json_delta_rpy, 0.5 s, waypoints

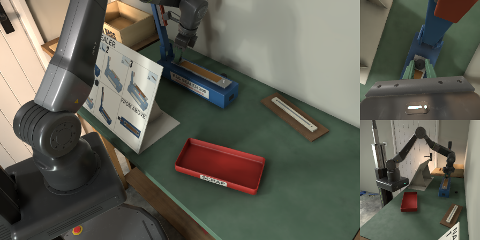R 573 286 101, -23 25 -94, 74 67 0, 27. Base. Camera 144 -604 736, 29 64 -71, 87 -48 -7

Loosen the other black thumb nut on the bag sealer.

{"arm": {"position": {"x": -1.0, "y": 0.1, "z": -0.9}, "rotation": {"roll": 0.0, "pitch": -0.2, "yaw": -44.7}, "grip": 0.33}}
